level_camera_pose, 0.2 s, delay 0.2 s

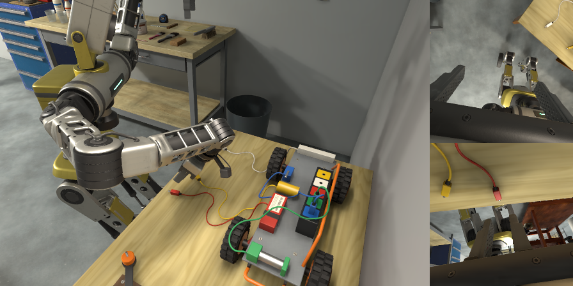R -102 574 599, -54 82 16, -29 0 -96, 26. L -88 229 1064, 0 100 0, -7 0 -100, 110. Base. Camera 669, 0 61 79, 100 0 0
R474644400446582516471500404026 L478557516500600500493500400110 B500500500

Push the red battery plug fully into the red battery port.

R470655402432571519473500404026
